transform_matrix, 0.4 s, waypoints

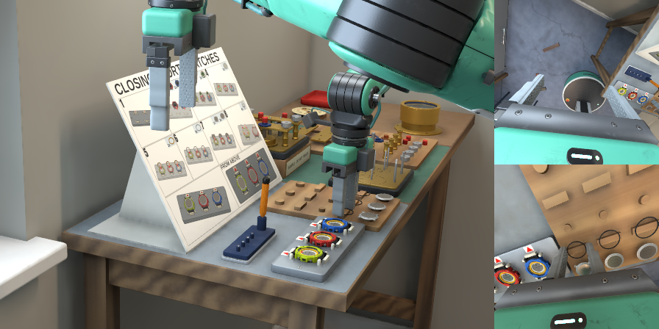R 442 -271 29, 0 0 -100, -38 -92 0, 34. L 629 216 309, 0 0 -100, 0 -100 0, 110. Base. Camera 373 1141 545, 17 -94 -30, -98 -19 4
right matrix: 0.925 -0.380 0.001 0.442 -0.380 -0.925 0.000 -0.271 0.001 -0.001 -1.000 0.029; gripper: 0.034
left matrix: 1.000 0.000 -0.002 0.629 0.000 -1.000 0.001 0.216 -0.002 -0.001 -1.000 0.309; gripper: 0.110
base: 0.000 0.000 0.000

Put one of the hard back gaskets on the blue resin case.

right matrix: 0.925 -0.381 0.002 0.446 -0.381 -0.925 0.000 -0.244 0.002 -0.001 -1.000 0.052; gripper: 0.032
left matrix: 1.000 0.000 0.000 0.629 0.000 -1.000 0.001 0.216 0.000 -0.001 -1.000 0.309
